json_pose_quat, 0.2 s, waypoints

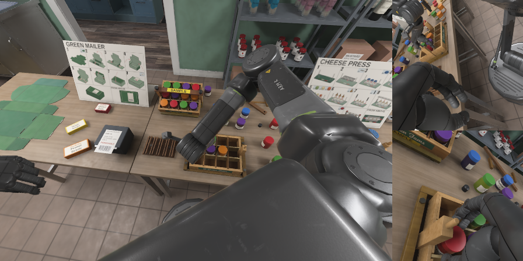R 317 -183 880, 2 -1 -100, 62 -79 2, 47, tips 15 15 125, 24 77 126, 6 77 126, -10 41 59, -22 41 54. L 334 320 1047, 0 0 -100, 33 94 0, 10, tips 15 -34 125, 24 -60 125, 6 -59 125, -10 -40 66, -21 -39 59. Base. Head -27 56. Camera 55 -31 1459, 50 -26 -83, -45 -89 0
{"right": {"position": [0.317, -0.183, 0.880], "rotation": [0.007, 0.945, 0.327, 0.009], "gripper": 0.047, "thumb": [0.015, 0.015, 0.125], "index": [0.024, 0.077, 0.126], "middle": [0.006, 0.077, 0.126], "ring": [-0.010, 0.041, 0.059], "little": [-0.022, 0.041, 0.054]}, "left": {"position": [0.334, 0.320, 1.047], "rotation": [0.001, 0.169, 0.986, -0.001], "gripper": 0.010, "thumb": [0.015, -0.034, 0.125], "index": [0.024, -0.060, 0.125], "middle": [0.006, -0.059, 0.125], "ring": [-0.010, -0.040, 0.066], "little": [-0.021, -0.039, 0.059]}, "base": [0.000, 0.000, 0.000], "head": [-0.472, 0.977]}

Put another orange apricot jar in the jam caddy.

{"right": {"position": [0.317, -0.184, 0.887], "index": [0.023, 0.078, 0.126], "ring": [-0.010, 0.040, 0.062], "little": [-0.022, 0.040, 0.056]}, "left": {"thumb": [0.015, -0.035, 0.125]}}
